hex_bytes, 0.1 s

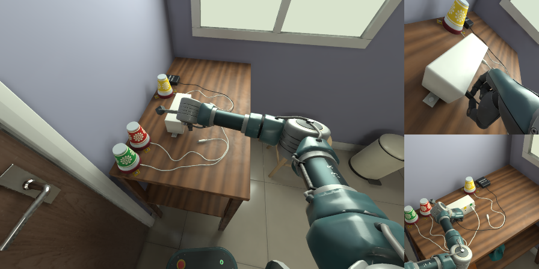R -53 553 480, -3 100 0, 10 0 100, 0, tips 14 36 106, 19 55 108, 6 45 63, -10 43 55, -22 42 51. Camera 584, 0 79 62, 100 0 0

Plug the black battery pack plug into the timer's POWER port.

8167FF8038008007FFFFF7FD80F7F280B8017F3800800800800800800800800800
